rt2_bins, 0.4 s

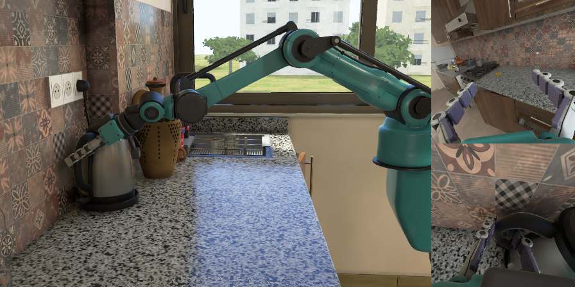R 266 -1070 161, 7 -83 -55, -100 -2 -9, 30. L 515 -78 411, 64 -77 -7, -77 -64 5, 116. Camera 1395 -478 465, -96 -18 -21, -18 98 -1

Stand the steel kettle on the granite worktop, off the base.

0 128 132 153 130 135 129 255 128 128 128 128 128 128 0
